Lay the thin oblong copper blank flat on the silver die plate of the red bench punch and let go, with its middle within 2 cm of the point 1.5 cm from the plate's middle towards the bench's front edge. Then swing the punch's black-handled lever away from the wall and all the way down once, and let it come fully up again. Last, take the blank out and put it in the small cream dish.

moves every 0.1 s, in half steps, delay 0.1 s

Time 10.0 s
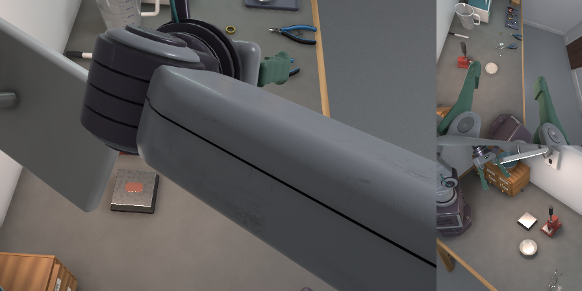C558 R508572325520566573598491482100

hold
R507504500499506503500
R520510502498516508500
R531516504496526512500
R535520504495532515500
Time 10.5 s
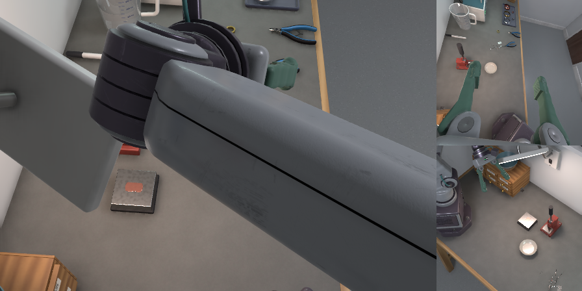C558 R512574325524568569596496471100

R537522503495536515500
R538522500495536515500
R536524497494536518500
R533524496494536518500
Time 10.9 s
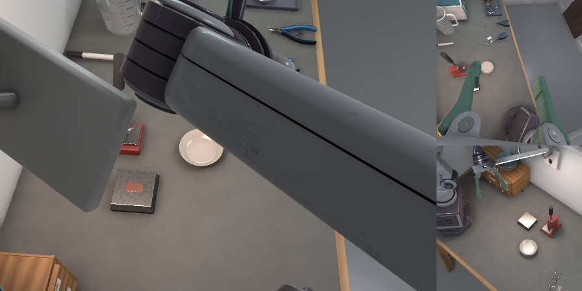C558 R519579326531573560586504450100

R529524494495536515500
R526524493495536515500
R524526493495534515500
R524526493493534516500
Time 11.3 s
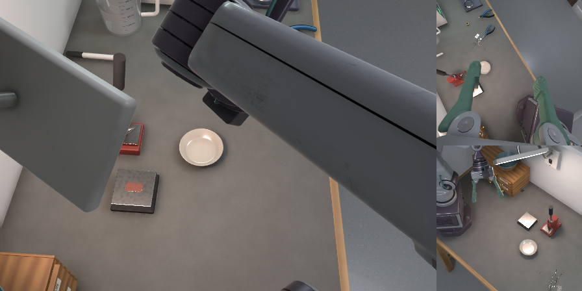C558 R526585324537580547566512426100

R520526490493536516500
R517526490495536515500
R514528489495536515500
R512528488493536516500
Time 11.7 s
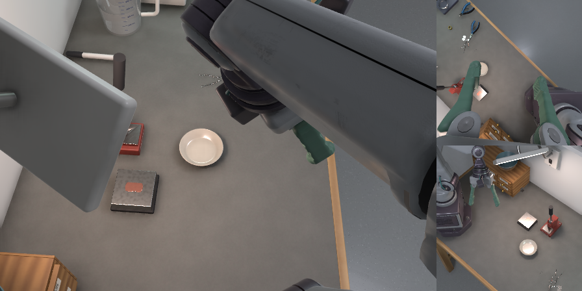C558 R530591322537587533542515411100

R509526488493534516500
R504526488492534514500
R503526489492536514500
R502526487492536514460
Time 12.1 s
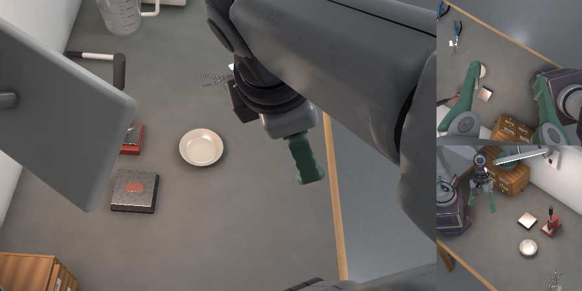C558 R531596320534592520519514403100

R499526487492536514460
R495526489492534514460
R494524490491534515461
R491524489491536515500
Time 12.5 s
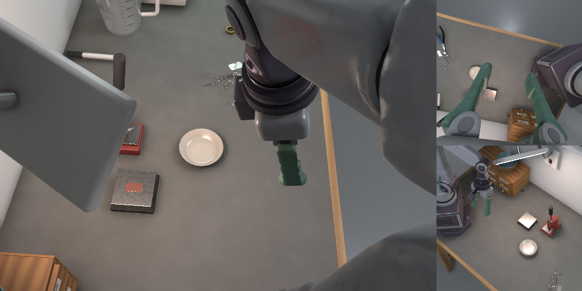C558 R530603317526596504488507401046

R487524490491536512500
R485524491491534512500
R483524492490534513500
R481522493490536513500
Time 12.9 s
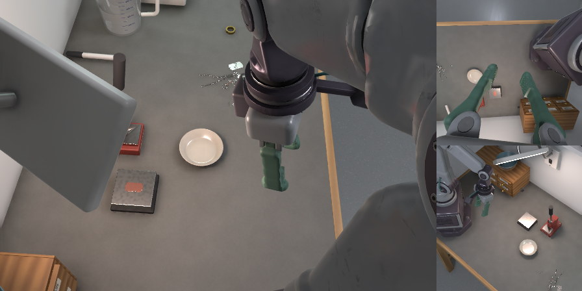C558 R527608315516598491462498408046

R480520494490536513500
R477520493488536515500
R475520494487534513500
R475520497487534513500
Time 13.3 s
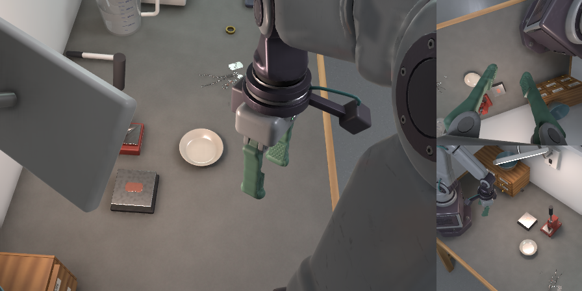C558 R522613314502598480439485422046

R473518498488534512500
R471516499488534512500
R471516502486534511500
R469518503484536512500
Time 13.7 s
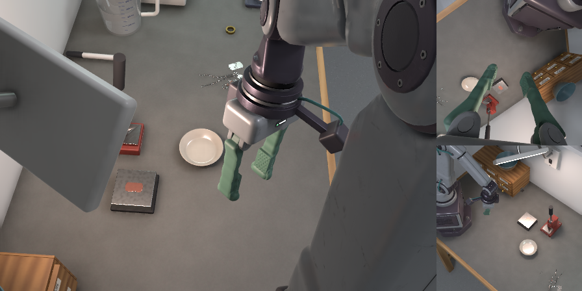C558 R516616314487595472424472442046

R467516504484536512500
R466516507486534511500
R465514508485534509500
R466514509483534510500
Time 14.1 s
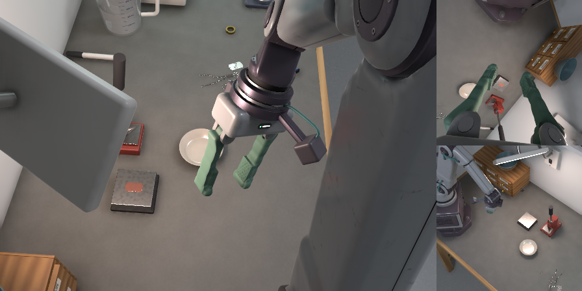C558 R510620315473590467415461464046

R467514511483534510500
R465516512483534510500
R463516513482534509500
R464516515482532509500
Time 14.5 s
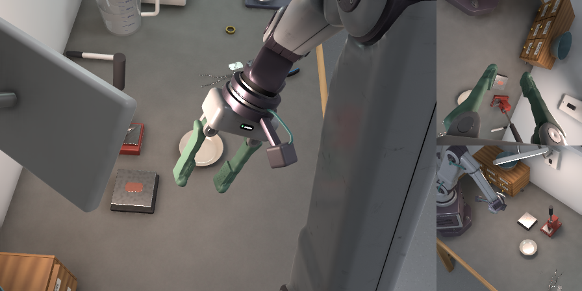C558 R501624317455582464413451496046

R466516517482532509500
R466516517481534507500
R465516519481534507500
R466518521481534507500
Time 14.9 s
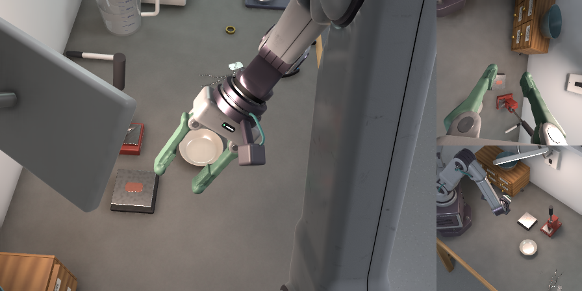C558 R493627321442574465418448525046

R468520520481532507500
R468522520480532505500
R467522523480532505500
R468524524480534505500
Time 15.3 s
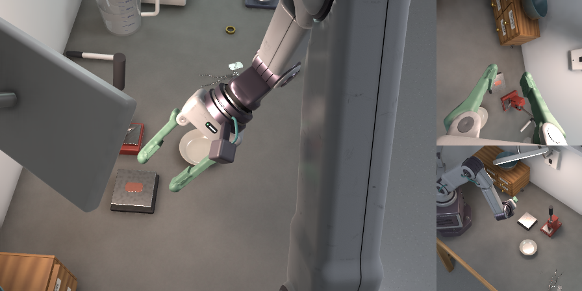C558 R486632326431566470430450552046

R470526523479534504500
R471530522479532504500
R474532523479532504500
R474534523478532502500
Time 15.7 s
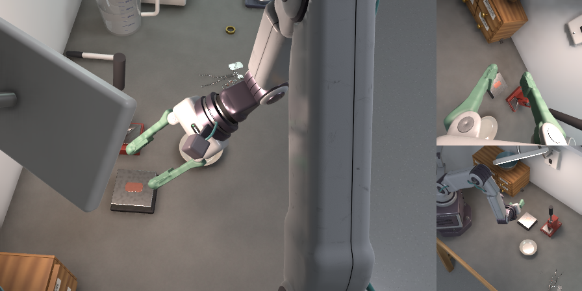C558 R480637330423560477445458572046

R476536522477532500500
R478538521477532500500
R479542520477532500500
R480546517478532499500
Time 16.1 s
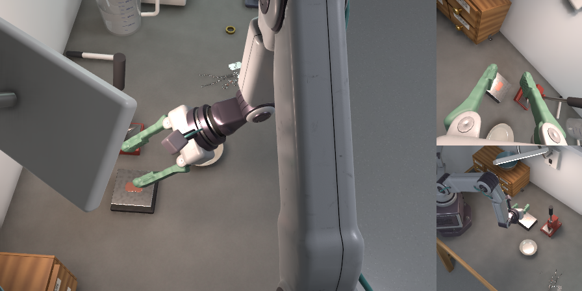C558 R475647335418556486467474591046

R482548516477532498500
R483550515477532498500
R487552513479530496500
R491550508481528495500
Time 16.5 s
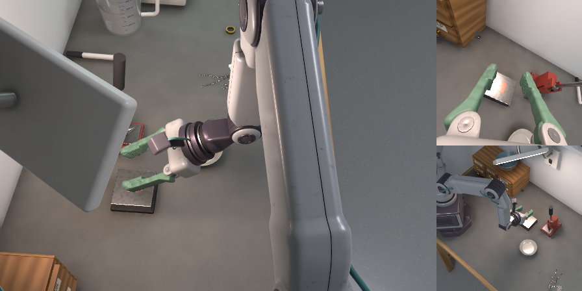C558 R471658338417555496489491599046

R494542506485522495500
R495532503488516496500
R498520501493510497500
hold
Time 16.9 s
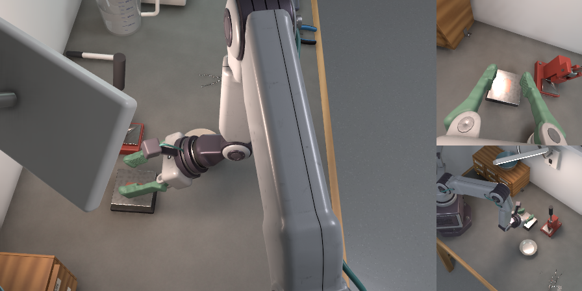C558 R470665339418557502502500600046

hold
hold
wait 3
R489508497500502507474
R480518494499502514500
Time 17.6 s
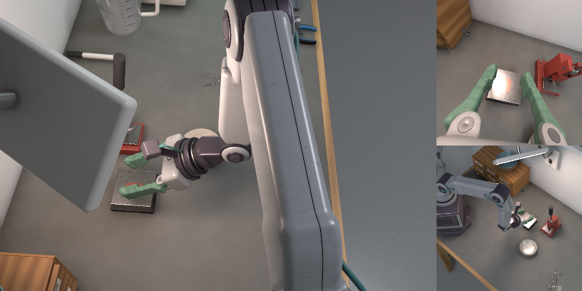C558 R470665339418557502503500600046

R475522490501502516500
R475524490501502516500
R480524494500500512500
R488522496500500507500
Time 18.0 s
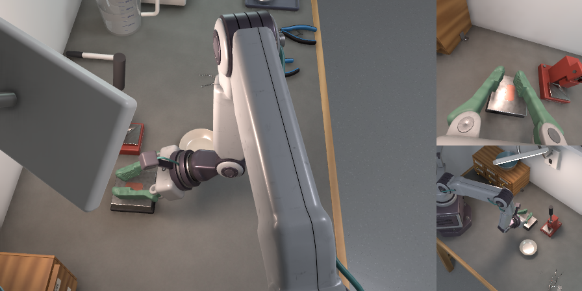C558 R464670337412547503504500600020

R496518498
R499516498
R500510500
hold
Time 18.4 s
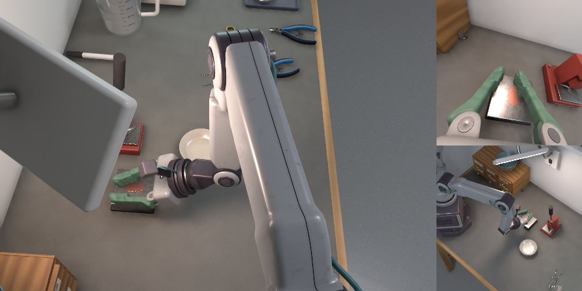C558 R463674337411545503504500600020

hold
R504502500
R507502500
R512502500498500497500
R513502499499500494500
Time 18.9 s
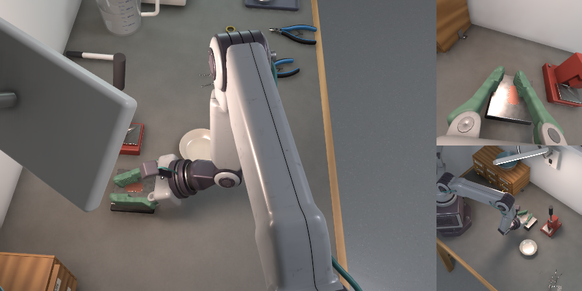C558 R464674337411545503504500600020

R513502499499500491500
R511502498499500491500
R511504498499500491500
R511504498499500491500
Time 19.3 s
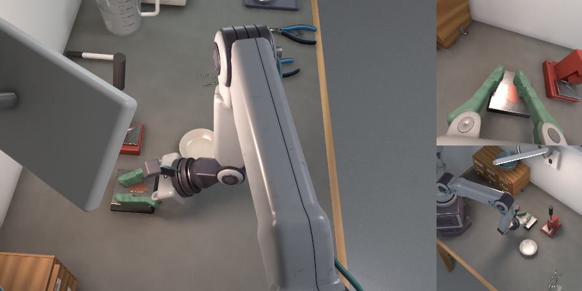C558 R466674337413550503503500600020

R512504500499500491500
R512504500498502492500
R511502498498502492500
R511504498499500491500
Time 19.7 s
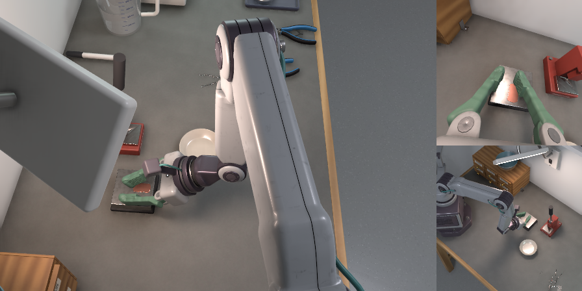C558 R468674337416554503504500600020

R511504498499500491500
R512502500499500491500
R511504498498500492500
R511504498498500492500
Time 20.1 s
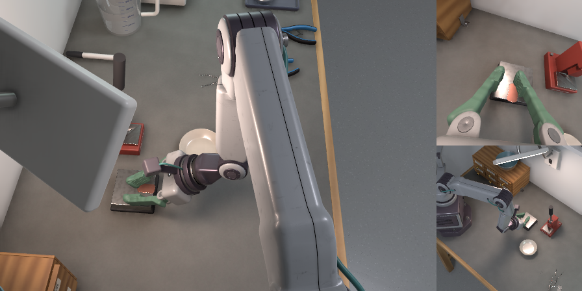C558 R471674337420560503504500600020

R512504497499500491500
R512504497500500493500
hold
hold
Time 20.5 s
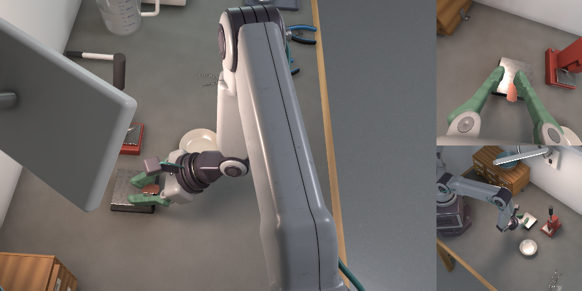C558 R473674336423564503504500600020

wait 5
R500502500
R500502500499500498500
R500504500498500497500
R500504500498500497500
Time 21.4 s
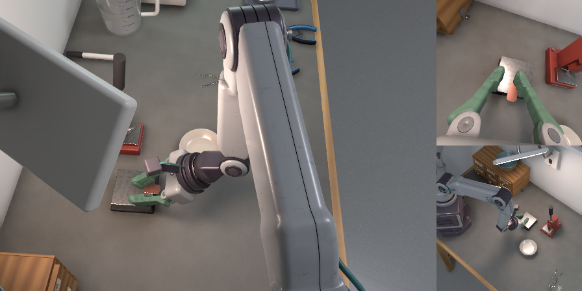C558 R473674336423564503504500600020

hold
hold
R500502500499500498500
hold
hold
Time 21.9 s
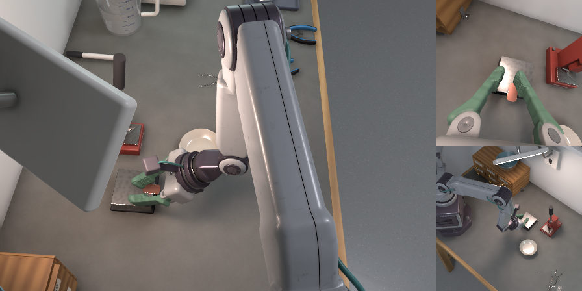C558 R473674337424565503504500600019

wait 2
R499494498
R500486500500500500507
R516486507501500506500
R536492513500500512500
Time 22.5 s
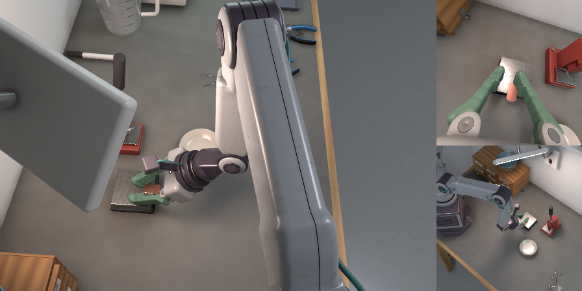C558 R473672337424565503504500600023

R542498514499500514500
R535500511500500512500
R519500507500500507500
R507498503
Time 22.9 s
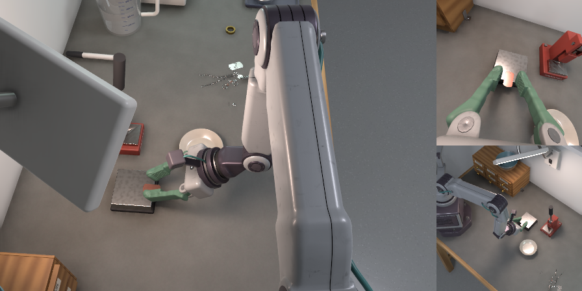C558 R481672339418558503504501600027

hold
R500500500
hold
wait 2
R500510500
